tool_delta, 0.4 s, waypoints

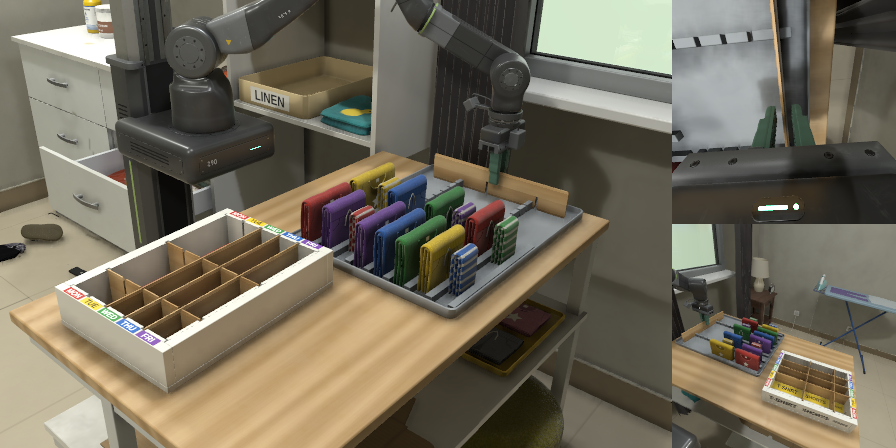R 355 585 1383, 0 100 0, 66 0 75, 18. Base. Camera 638, 0 45 89, 100 -1 0

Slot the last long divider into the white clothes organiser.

R499500500500500500482 B500500500
